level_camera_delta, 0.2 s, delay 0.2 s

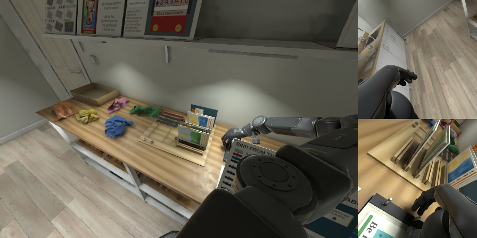R 307 576 465, 1 100 -1, -89 1 46, 28, tips 14 25 124, 24 69 126, 7 69 125, -10 41 64, -22 40 58. L -474 276 -137, 0 100 0, 96 0 -29, 96, tips 15 12 123, 21 -106 124, 4 -106 125, -13 -107 122, -28 -104 102. Base. Head -43 39. Camera 620, 0 62 78, 100 0 0

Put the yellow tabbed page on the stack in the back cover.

R499454501499503500489t501505500i500494500m500495500r500500501l501499501 L500500500 B500500500 E501500
